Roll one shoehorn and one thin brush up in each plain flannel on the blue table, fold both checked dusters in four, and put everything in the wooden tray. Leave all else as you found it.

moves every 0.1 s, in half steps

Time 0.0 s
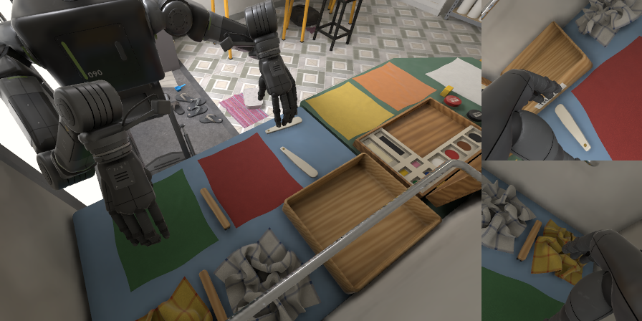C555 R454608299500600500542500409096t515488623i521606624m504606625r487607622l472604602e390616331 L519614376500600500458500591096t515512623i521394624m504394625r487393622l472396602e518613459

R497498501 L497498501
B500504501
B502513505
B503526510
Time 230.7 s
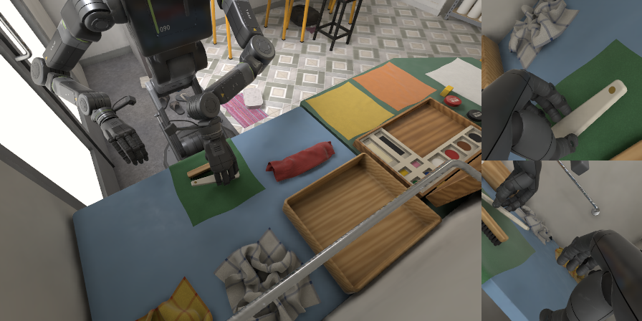C555 R417644358532579447565441452060t515509624i521584626m504585625r487585622l473583611e323624440 L479654345500600500460500592023t516473624i522435626m504435624r488439621l472438609e512608435

hold
hold
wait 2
R502498501 L504498501
L506498502
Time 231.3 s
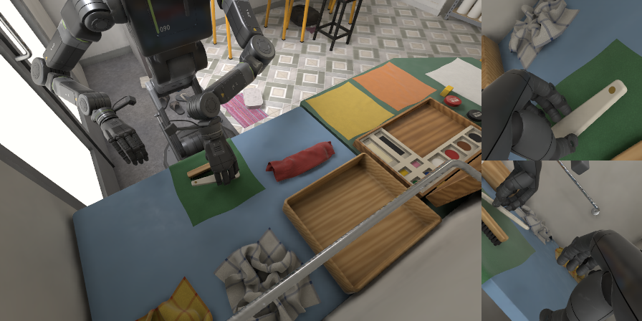C555 R417645358532579447565441452060t515509624i521584626m504585625r487585622l473583611e323624440 L480654345500600500460500592023t516473624i522435626m504435624r488439621l472438609e512608435

hold
R502498501
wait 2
L499502502t502486497i498511497m500502500
L499508502500498500500e499494497
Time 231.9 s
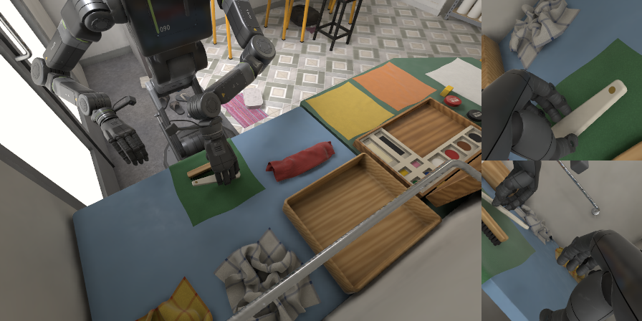C555 R418645357532579447565441452060t515509624i521584626m504585625r487585622l473583611e323624439 L480654345500600500460500592023t516473624i522435626m504435624r488439621l472438609e512608436

L499512502500496500500e499492496
L499514502e499492496
L499516502500496500500e499496497
L499516502e497494497
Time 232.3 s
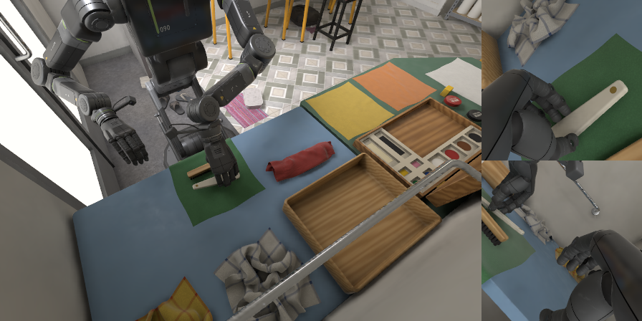C555 R418645357532579447565441452060t515509624i521584626m504585625r487585622l473583611e323624439 L480657345500600500458500591023t516473624i521434626m504435625r488439621l472438609e512607435

L499514502500496500500t500488496m500504499l500502500e497494497
L499512502t499495499i500503500m500503500l500503500e497494497
L499510502500498500500t498508503i501496502m500500501r500500501e499494497
L501508503t498506504i501498503m500502502r500503501l500506500e499492497
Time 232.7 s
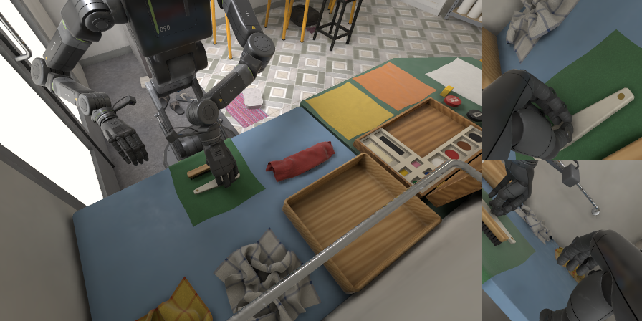C555 R418645357532579447565441452060t515509624i521584626m504585625r487585622l473583611e323624439 L479660345501600500456500590001t516459621i520446623m504439624r488439621l472440610e512606434

Lt499504503i501499502m500502501l500506500e499496497
L501510504t499500502i500501502m500503501r500505500
Lt499498501i500504500m500505500r500505500
Lt500497500r500505500
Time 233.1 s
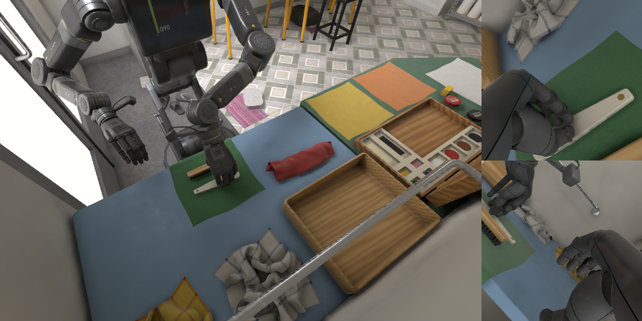C555 R417645358532579447565441452060t515509624i521584626m504585625r487585622l473583611e323624439 L479659345500600499456501590002t515462624i521447626m504442625r488444622l472446610e512604434

L501512503502498501500t500495500m500505500r500505500
Lm500505500
Lt500497500m500502500
Lt501500500i500498500m500499500r500499500l500498500
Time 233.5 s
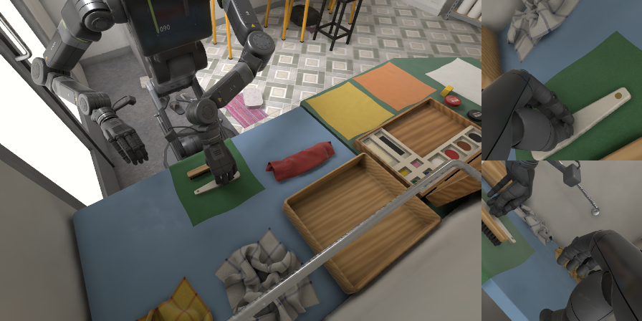C555 R417644358532579447565441452060t515509624i521584626m504585625r487585622l473583611e323624439 L479659345500600500455500589000t514459625i521448626m504448625r488449622l472447609e512604434

L504512501t501509501i500490501m499490501r500491501l499491501
L504512499t501518500i501482500m500484500r500480500l500482500
L504510499t501521500i501477501m500482500r500483500l501482500
Lt501521499i500482499m500485499l501487499
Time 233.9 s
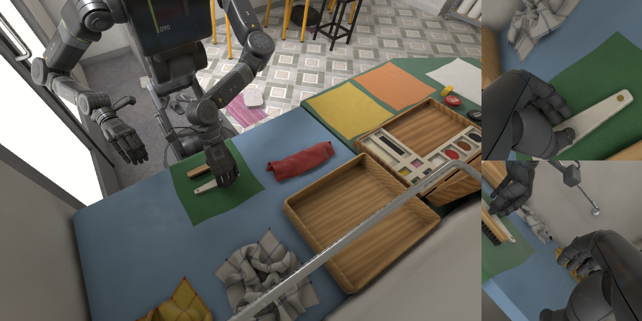C555 R417645358532579447565441452060t515509624i521584626m504585625r487585622l473583611e323624439 L479659345500600500455500589021t515469624i522433626m504434625r488433622l472431610e512604433

Lt500518499i499493499m500491500r500493500l501492499
Lt500508499m500497500
Lt500500501
Lt500496501m500501500
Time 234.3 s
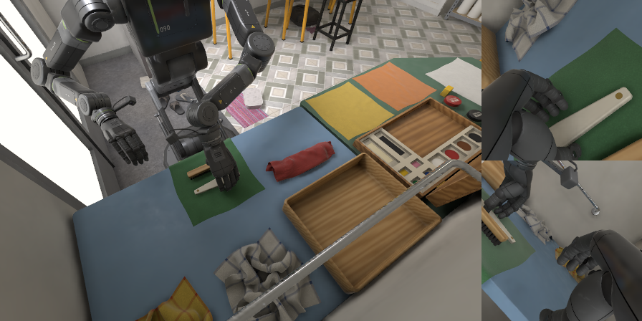C555 R418645357532579447565442452060t515509624i521584626m504585625r487585622l473583611e323624439 L479661345500600500455500589045t515485623i521425625m504425625r487427622l473424609e512605434

L502496501
L502488501502500501500
L500478500503500503500e501476490
L498472499505500504500e500468487
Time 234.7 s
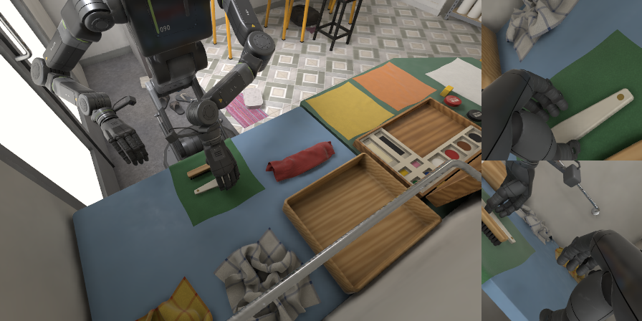C555 R418645357532579447565441452060t515509624i521584626m504585625r487585622l473583611e323624439 L479659345499600502455498589040t515481624i521426625m504426625r487426622l473423609e512603433

L501470498506498502500e498470489
L500472500508498503500e495478490
L500476500505498504500e496482492
L500482500e498490495
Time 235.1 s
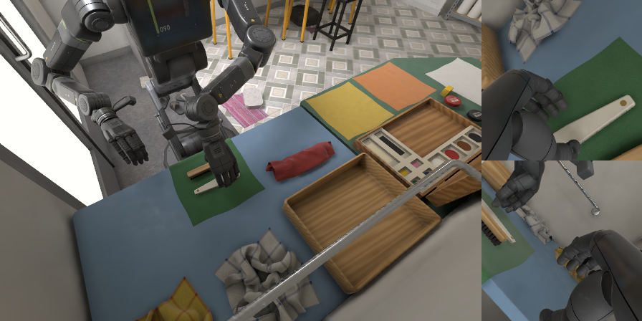C555 R418645357532579447565441452060t515509624i521584626m504585625r487585622l473583611e323624439 L479653345497600506454494589040t515481624i521426625m504426625r487426622l473423609e512598431

L501492503502500501500
L501498503
hold
hold
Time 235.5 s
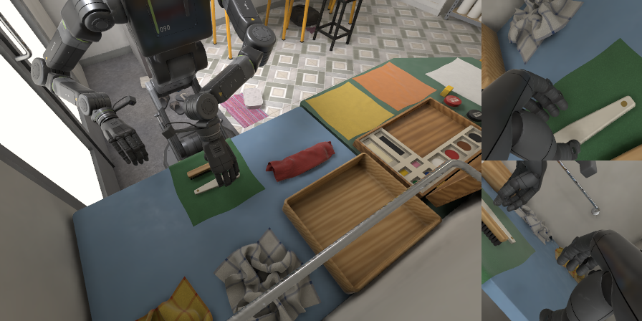C555 R418645357532579447565441452060t515509624i521584626m504585625r487585622l473583611e323624439 L479652345497600507454493589040t515481624i521426625m504426625r487426622l473423609e512597431

L500498500503500503500t500506500i500494500m500494500r500493500l500494500
L497498501509500505500t500512500i500489500m500488500r500488500l500489500e488486492
L496498501513498506500t500517500i500484500m500483500r500485500l500485499e481476487
L494496498516498508500i500488500r500487499
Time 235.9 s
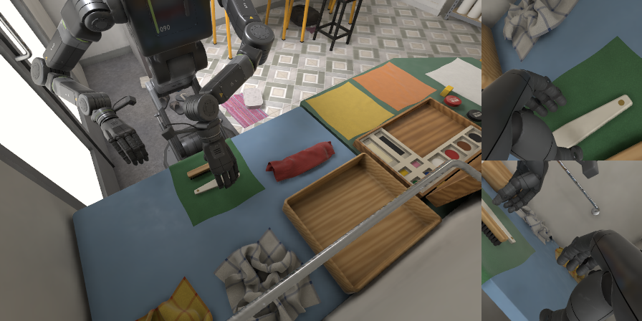C555 R418645357532579447565442452060t515509624i521584626m504585625r487585622l473583611e323624440 L478652345494599512454487588060t515491625i521415625m504415625r487415622l472412609e510595430

L492496499518498510500
L494496500518498510500l500498499
L496496499516498508500r500499500
L496496499514498507500
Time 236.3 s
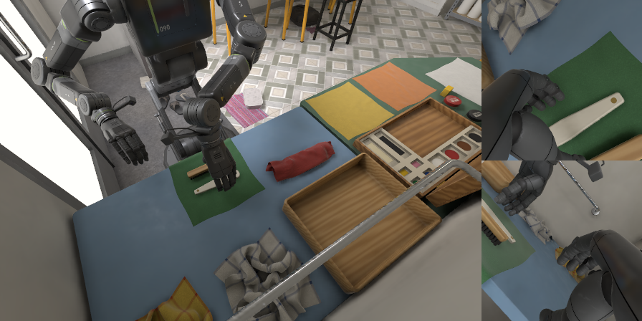C555 R418645357532579447565442452060t515509624i521584626m504585625r487585622l473583611e323624440 L477652345487597523454474585075t515498624i521409625m504408625r487408621l473408608e503593427

L496498501511498506500
L495498502507500504500
L499498504504500501500
L501498503
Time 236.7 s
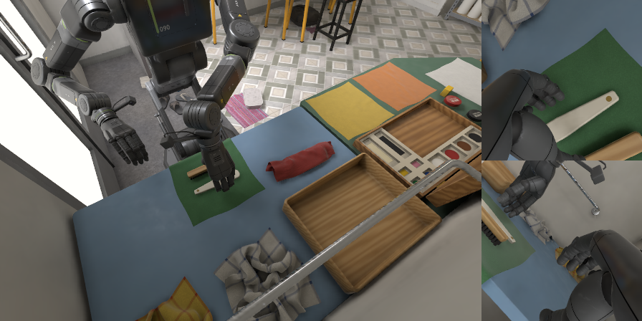C555 R418645357532579447565441452060t515509624i521584626m504585625r487585622l473583611e323624440 L475652345484594530455466582075t515498624i521409625m504408625r487407621l473409609e499592426

hold
hold
L503506503502502501500
L505514504
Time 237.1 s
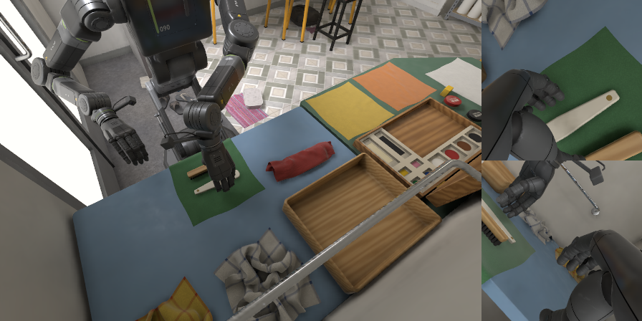C555 R418645357532579447565441452060t515509624i521584626m504585625r487585622l473583611e323624440 L476653345484594531455465582075t515498624i521409625m504408625r487407621l473409609e498592426

L504520506501502503500
L504518506503504503500
L502512507
L497506508504502501500
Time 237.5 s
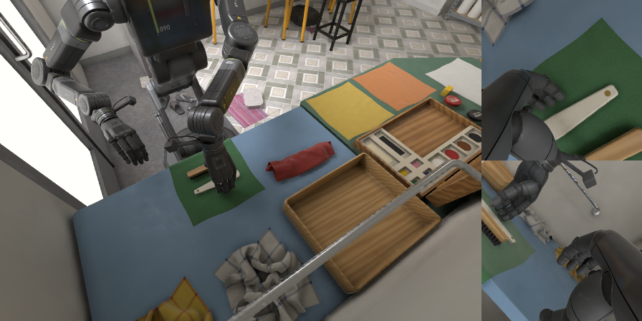C555 R418645357532579447565442452060t515509624i521584626m504585625r487585622l473583611e323624440 L476656346483593533457463582075t515498624i521409625m504408625r487407621l473409609e498594426

L495502513504500501500
L492498518
L492498523502500501500e524502504
L490498522e522496503
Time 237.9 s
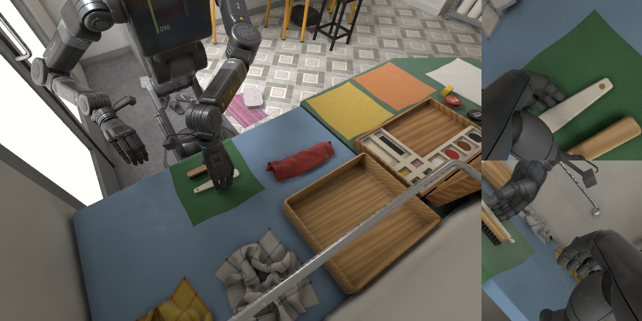C555 R418645357532579447565442452060t515509624i521584626m504585625r487585622l473583611e323624440 L474656349482592535458461582075t515498624i521409625m504408625r487407621l473409609e500594427

L491498520502500501500e518494502
L491498520501500503500e516496501
L493498521
L491496520502500501500
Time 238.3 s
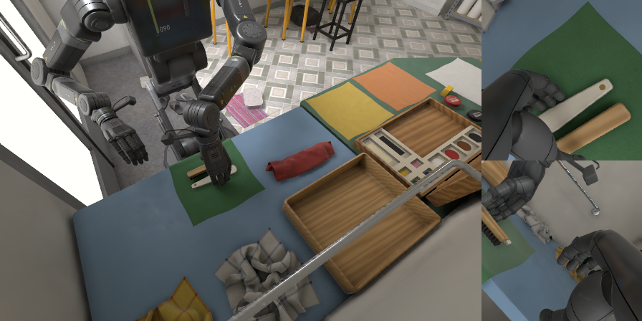C555 R418645357532579447565442452060t515509624i521584626m504585625r487585622l473583611e323624439 L472656353482592535458460582075t515498624i521409625m504408625r487407621l473409609e505594428

L494498519
L494498517
L495498513
L497498509
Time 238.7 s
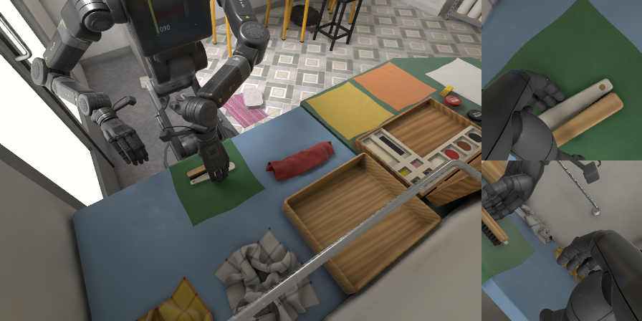C555 R418645357532579447565441452060t515509624i521584626m504585625r487585622l473583611e323624439 L470656356482591536458460581075t515498624i521409625m504408625r487407621l473409609e507594428

hold
hold
L501498503
hold
hold
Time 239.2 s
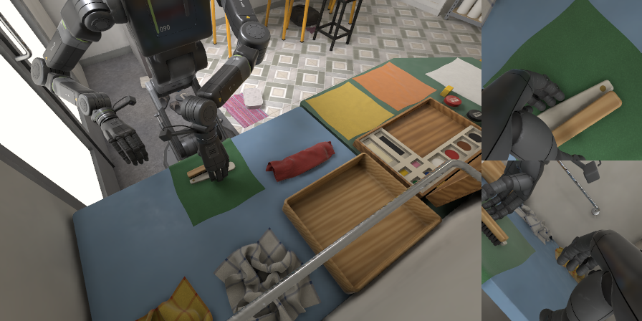C555 R418645357532579447565441452060t515509624i521584626m504585625r487585622l473583611e323624439 L470656357482591536458459581075t515498624i521409625m504408625r487407621l473409609e508595429

L502500501
L503502499
L504504495
L504504493
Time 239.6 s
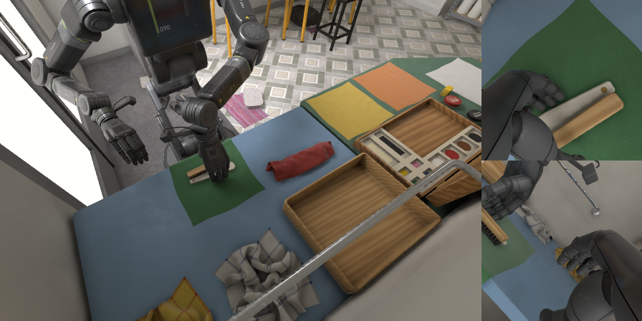C555 R418645357532579447565441452060t515509624i521584626m504585625r487585622l473583611e323624439 L470657356482591536458459581075t515498624i521409625m504408625r487407621l473409609e507595428

L506502494
L506500496
L506500494i500498500
L507500492i500497500
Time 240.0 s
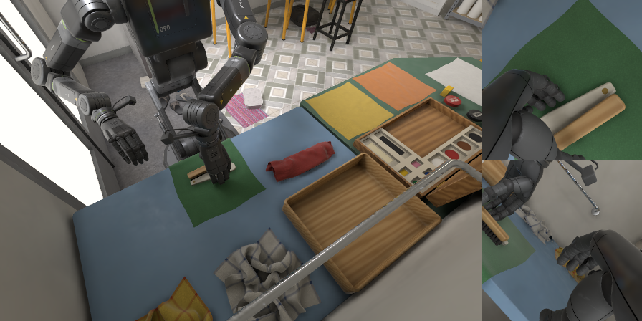C555 R418645357532579447565441452060t515509624i521584626m504585625r487585622l473583611e323624439 L472657354482591536458460581074t515498624i521410625m504409625r487407621l473409609e506595428

L507500492m500499500
L504500493
L506500496i501496500
L505500498
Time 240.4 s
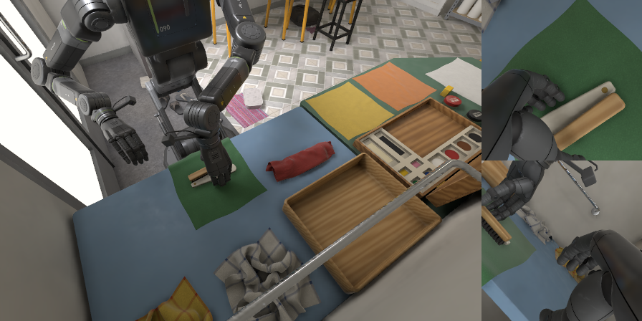C555 R417645357532579447565441452060t515509624i521584626m504585625r487585622l473583611e323624439 L472657353482592536458460581074t515498624i521410625m504408625r487407621l473409609e504594427

hold
Li500496500
Li500496500
Li500495500
hold
R503500503t500505500i500496500m500495500r500495500l499502498 L502490501t500494500i500503500m500506500r500506500l500505501
R506502506498500499500l499496498 L504470501498500499500t500489500i500509499m500511500r500512500l500511501
